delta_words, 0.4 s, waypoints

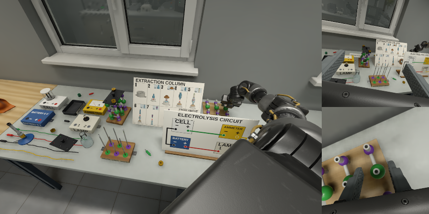R 452 673 715, 17 86 48, 94 0 -33, 46. L -534 286 84, 43 7 90, 90 0 -43, 110. Base. Head -38 44. Camera 740, 0 69 72, 100 0 0

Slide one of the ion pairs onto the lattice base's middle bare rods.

R down 28 tipaway 0 L right 0 B500500500 E501500
